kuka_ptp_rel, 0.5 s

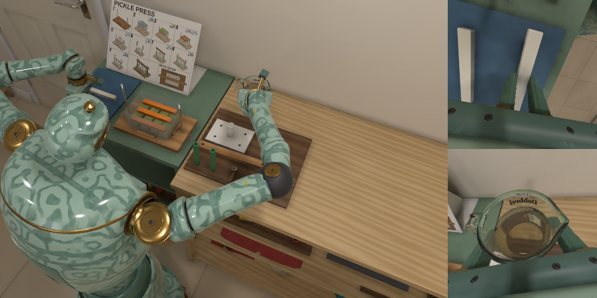R joints 121 43 -110 92 -115 39 26, 699 -176 205, 73 36 -58, 44 -90 0, 85. L joints 123 83 -115 120 -122 105 -78, 401 404 64, -1 0 -100, -99 -16 1, 18. Torso joints 259. Base. Camera -149 -571 1123, 51 31 -81, 55 -84 2

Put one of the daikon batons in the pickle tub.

R: PTP_REL {A1 0.15, A2 0.09, A3 0.01, A4 0.21, A5 -0.12, A6 0.12, A7 0.11}
R: GRIP(74.6)
L: PTP_REL {A1 13.07, A2 -12.49, A3 1.45, A4 -4.01, A5 7.81, A6 11.33, A7 1.59}
L: GRIP(9.0)
